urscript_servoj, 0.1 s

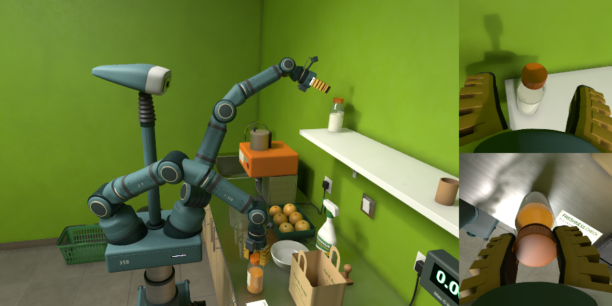R joints -64 71 -1 70 -9 57 117, 319 378 1059, -1 0 -100, 73 69 0, 38. L joints 14 -15 -70 47 9 57 153, -16 766 1644, 28 86 -43, 95 -31 0, 71. Torso joints 224. Camera 1217 90 1808, -92 19 -33, 19 98 1
servoj([-1.1242, 1.2449, -0.0102, 1.2240, -0.1590, 0.9977, 2.0450]) # right
rq_move(143) # right
servoj([0.2358, -0.2656, -1.2207, 0.8265, 0.1542, 0.9910, 2.6758]) # left
rq_move(47) # left
set_torso([0.224])

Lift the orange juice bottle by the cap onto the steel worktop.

servoj([-1.1243, 1.2431, -0.0101, 1.2249, -0.1588, 0.9982, 2.0449]) # right
rq_move(171) # right
servoj([0.2349, -0.2661, -1.2214, 0.8268, 0.1542, 0.9907, 2.6748]) # left
rq_move(50) # left
